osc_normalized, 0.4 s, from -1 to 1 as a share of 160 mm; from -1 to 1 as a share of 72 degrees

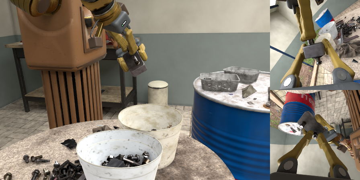R 396 -318 244, 20 64 -74, -86 47 18, 13. L 406 -309 204, 36 -93 -10, -83 -27 -48, 45. Camera 586 -950 341, -26 91 -32, 97 26 -3

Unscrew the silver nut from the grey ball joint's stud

[-0.003, -0.007, -0.002, 0.017, 0.059, -0.064, 0.84, 0.000, 0.000, 0.000, 0.000, 0.000, 0.000, 0.34]
